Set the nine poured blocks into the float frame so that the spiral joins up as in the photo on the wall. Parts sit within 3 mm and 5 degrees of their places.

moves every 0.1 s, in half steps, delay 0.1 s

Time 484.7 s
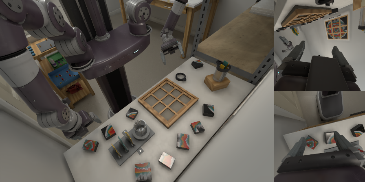C550 R431632311496597524572487568094e429510321 L535616400504511401590457499094e555547469

R496522442480414509500
R501514456486436508500
R501506474490462506500
R500502490494484502500
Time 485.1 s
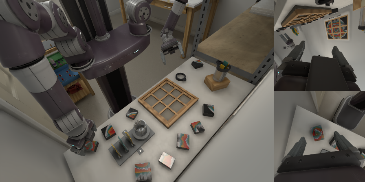C550 R430637300482598506523499597094e435514319 L536617400504511401590457499094e555547469

R498500498498496500500
hold
hold
R500498502
hold
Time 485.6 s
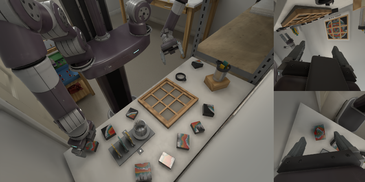C550 R430637299481598504519500598094e436515319 L536617400504511401590457499094e555547469

hold
R492524500500500500470
R486548498
R488550498
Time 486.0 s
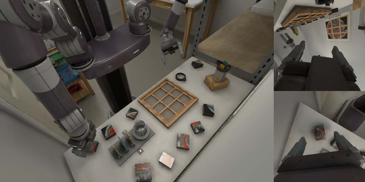C550 R430638300481598504519500598090e436516318 L536617401504510401590457499094e555547469

R492538500 L498498500
R496522502
R498510502
hold
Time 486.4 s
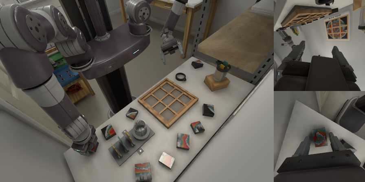C550 R428647299481598504519500598064e436523314 L535616400504511401590457499094e555547469

hold
hold
R498498500500500500468
hold
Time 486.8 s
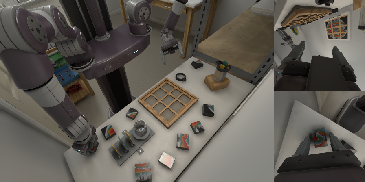C550 R428647299481598504519500598064e436524314 L535616400504511401590457499094e555547469

hold
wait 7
R500474502
R506448506500504500500
R529436519498520498500
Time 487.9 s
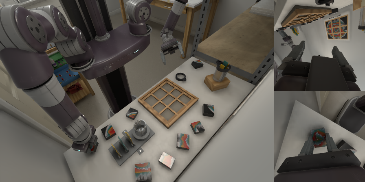C550 R428646299481598504519500598041e435522315 L535616400504511401590457499094e555547469

R557438534496538494500
R584454549494552492500
R600474561496562492500
R608490564496570490500
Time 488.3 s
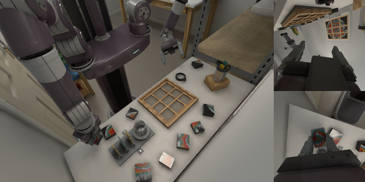C550 R439634305484599504542503591041e441511324 L535616401504510401590457499094e555547469

R612498566496576490500
R610500564498578490500
R608500564500578490500
R606500563502578490500
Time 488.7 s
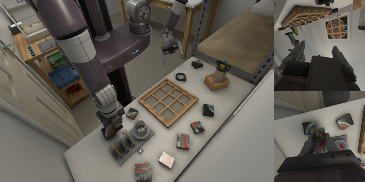C550 R461632319491599506582504557041e454509333 L536616401504511401590457499094e555547469

R606500563502580490500
R606500563504580490500
R606498563506578492500
R608498562508578492500
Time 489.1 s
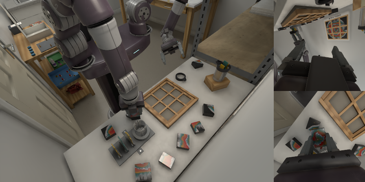C550 R483633331500600508600500504041e465510342 L536617401504511401590457499094e555547469

R610498564510578492500
R610498564510574494500
R608498562510568494500
R596506557510556496500
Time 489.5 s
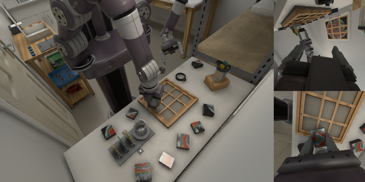C550 R506633344508599510587498451041e475513351 L536617401504511401590457499094e555547469

R580514547510544496500
R553522530506530496500
R529528517504518498500
R508520508
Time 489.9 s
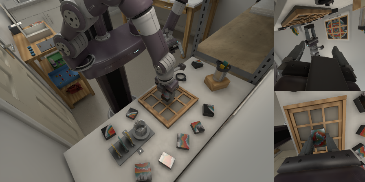C550 R523635354514598512567500425041e483518358 L536617401504511401591457499094e555547469

hold
R498498500500500498500
hold
hold
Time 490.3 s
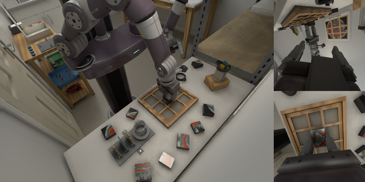C550 R524638355514598512564500423041e485520358 L536617401504511401590457499094e555547469

R492506500
R486514502502500502500
R488520502
R494522500
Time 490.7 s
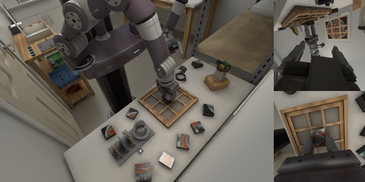C550 R523640355514598513564501423041e485521357 L536617401504510401590457499094e555547469

R498514500
R498504500
hold
hold
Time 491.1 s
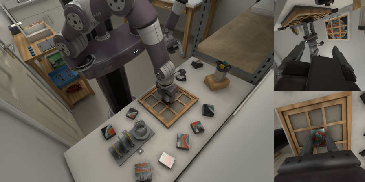C550 R523643355514598513564501423041e486524357 L536617401504511401590457499094e555547469

R496504500500498500500
R498510500
R498512500
R498510500
hold
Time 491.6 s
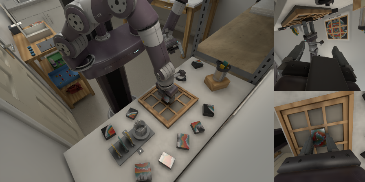C550 R523645355513598513565502424041e487525356 L536617401504511401590457499094e555547469

hold
hold
R498500500500500500510
R498500500500500500506
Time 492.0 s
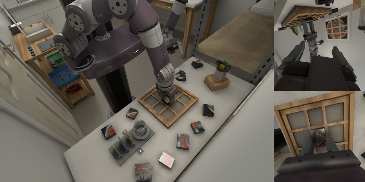C550 R523645355513598513565502424041e487526356 L536617401504510401590457499094e555547469

hold
hold
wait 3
R496480500
R496462498500502498500
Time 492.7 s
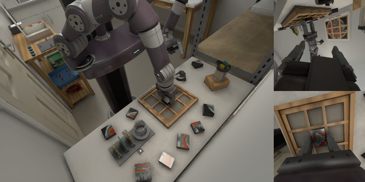C550 R523646355513598513565502424047e487526356 L536617401504510401590457499094e555547469

R493444480498512498500
R489440456496524498517
R483450421494540496500
R478468391494554492500
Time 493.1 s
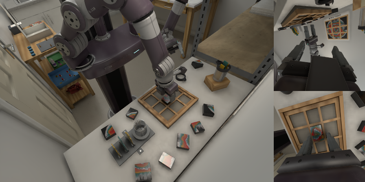C550 R522636351516598511558500419063e482518356 L536617401504510401590457499094e555547469

R476484371494566488500
R472494367493572484500
R472498367495574482500
R470498367495574480500
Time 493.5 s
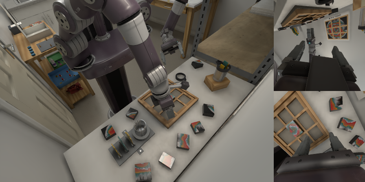C550 R518631326525597498518493402064e474515345 L536617401504511401590457499094e555547469

R468498367497570478500
R470498369499566476500
R472506383501556476500
R477514403501544480500
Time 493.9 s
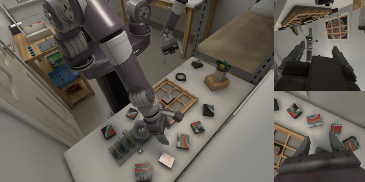C550 R513631299535592482467494406064e466520335 L536617401504510401590457499094e555547469

R484524434500528488500
R491530464500514494500
R496520486498506496500
hold
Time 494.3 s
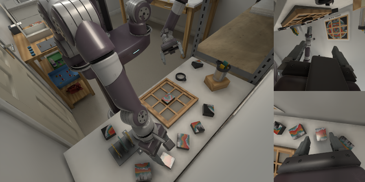C550 R510636284539589475447500415064e462529330 L536617400504511401590457499094e555547469

R498498500
hold
R498504500
R500522498
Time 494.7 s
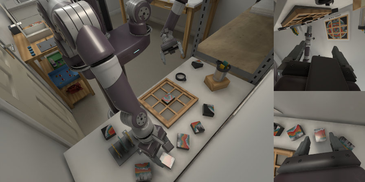C550 R510637284540588474446500416064e461530330 L536616401504510401590457499094e555547469

R502540498502502500500
R504544498
R504534496500500500500
R502520496
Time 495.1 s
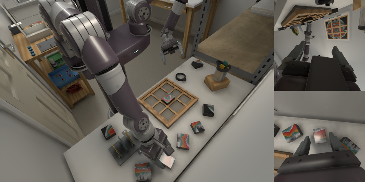C550 R511644283539589475445500416064e462537329 L536617401504511401590457499094e555547469

hold
R498500500
hold
hold
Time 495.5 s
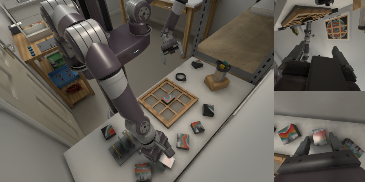C550 R511647283539588475446500416064e463539328 L536616401504511401590457499094e555547469

R498498500500500500468
hold
hold
hold
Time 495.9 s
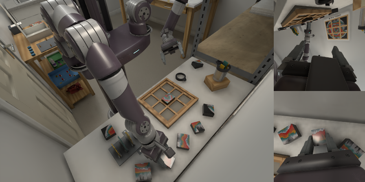C550 R511647283539588475446500416041e463539328 L536617401504511401590457499094e555547469

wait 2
R498474504
R498448512500496500500
R497434540500478506500
R496440574502456512500
R495456604504436512500
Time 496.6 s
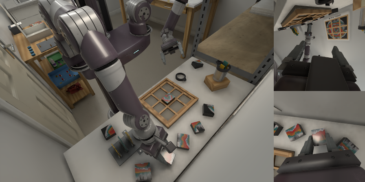C550 R511639286539589477451499413041e462531330 L536617400504510401590457499094e555547469

R494476622506426512500
R494492628506420508500e505470528
R494498628506418504500e507482528
R494500630506418498500e505490526
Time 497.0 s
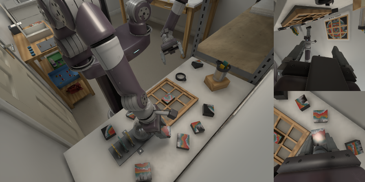C550 R510633309538592498498499400041e463520336 L536616401504510401590457499094e555547469

R492502628508422494500e507498528
R494510618508432490500
R495520600508444490500
R496528566506464492500
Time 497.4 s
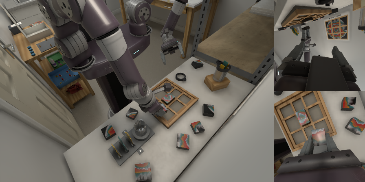C550 R509634335536591522550501413041e464520342 L536617401504511401591458499094e555547469

R495534534504480494500
R496524514
R496508504500498498500
hold
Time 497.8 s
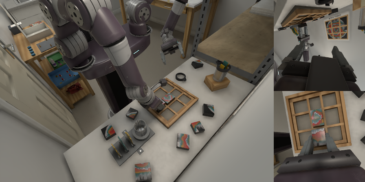C550 R509640344536588531564501424041e466525343 L536617401504511401591457499094e555547469

hold
R502504500
R506510498
R504512498
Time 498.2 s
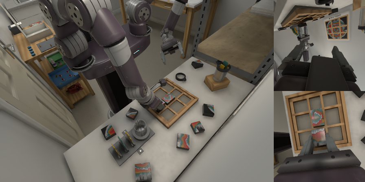C550 R509640344536588530565500424041e467526343 L536616401504510401590457499094e555547469

R500508498
hold
hold
hold
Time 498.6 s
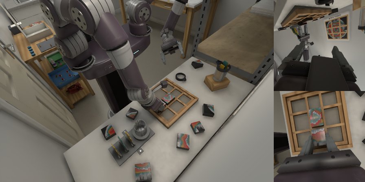C550 R510642344536588530564500424041e468528343 L536617401504510401590457499094e555547469

hold
R498504500502500500500
R498510500
R498512500502500500500
R496510500
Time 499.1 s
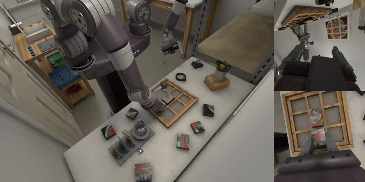C550 R510643344535588531565501424041e468529342 L536617401504510401590457499094e555547469

R496506500
hold
hold
hold
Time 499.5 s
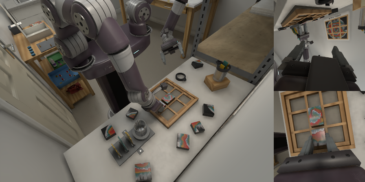C550 R510645344536588531565501424041e468530342 L536616401504510401590457499094e555547469

R498500500500500500510
R498500500500500500505
hold
hold
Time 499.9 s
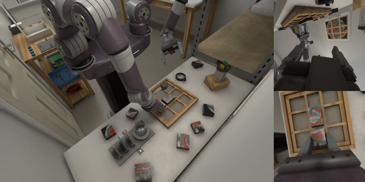C550 R510645344536588532565501424046e468530342 L536617401504510401590457499094e555547469

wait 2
R498482500 L507500476510500488484
R496462500500502500500 L518502449521500475500
R492442494498506502500 L530506427533502463500
R486428488496512506500 L535508417542506453500
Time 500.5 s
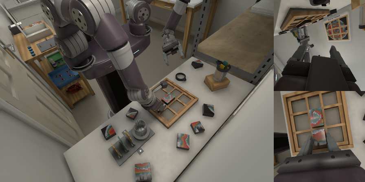C550 R510641344536588531564501423046e467527343 L538617396505517402587450495078e557543460

R469414479494520508500 L537508411550510444500
R449410470492528510500 L537506411554514440500
R429416460488532512500 L535504415556518442500
R414428453488536514500 L535502417558522444500
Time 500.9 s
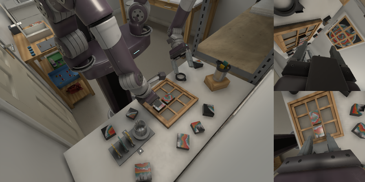C550 R504625340535591522553501415046e459511348 L546620378509548413562429468078e550525427

R404444445486540512500 L535502419558526448500
R400458441484542513500 L537502421560530452500
R396472439484542511500 L535502421561532456500
R392484438484542509500 L535504421563534460500
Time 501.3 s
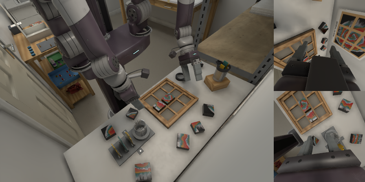C550 R485612329531595504528495404046e444498353 L554622362518575437525434429078e532511408

R388494436484542507500 L535512419565538464500
R388498438482542505500 L533522419565540470500
R390500440482540503500 L530534429557538478500
R392500442484538503500 L530544443549532480500
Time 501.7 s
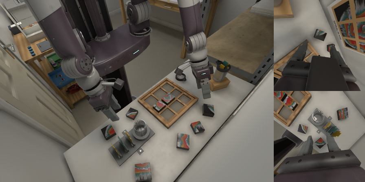C550 R464610315526595485498485401046e433495356 L562626345526592470489472405078e524516395

R404500449486530500500 L519548465534522487500
R417500457488524500500e474508499 L509544484518512493500
R435498470490518500500 L504526498506506498500
R453498480494512502500 L502508502502502498500
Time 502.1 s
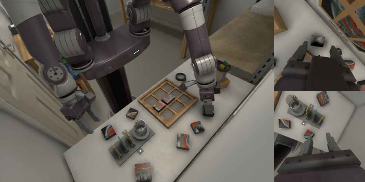C550 R444610304522593471476476406046e425498358 L567635336530595490471499404078e525530383

R476500489496506502500
hold
hold
hold
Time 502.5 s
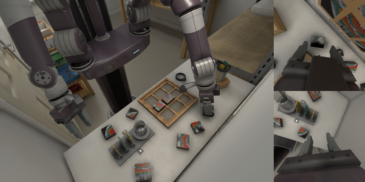C550 R438610301520592467471473408046e424499358 L567637336531595490470500405078e526531382

hold
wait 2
R500498504 L500496504
hold
hold
